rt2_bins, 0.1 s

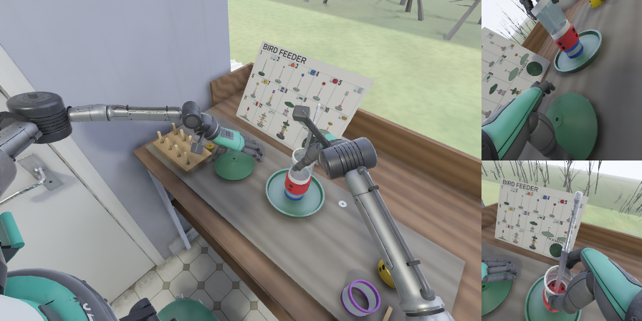R 588 -9 1112, 1 47 -88, 100 -1 0, 51, tips 15 11 125, 24 77 125, 6 77 125, -10 43 56, -22 42 51. L 543 204 973, 5 2 -100, -71 71 -2, 96, tips 15 36 106, 21 -129 107, 4 -131 108, -13 -130 104, -31 -125 83. Base. Camera 200 -159 1538, 48 47 -74, 69 -73 -1

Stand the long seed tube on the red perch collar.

0 128 128 127 128 128 128 159 128 128 128 128 128 128 128 128 128 128 128 128 128 128 128 128 128 128 128 128 128 0 128 128 128 128 128 128 128 128 128 128 128 128 128 128 128 128 128 128
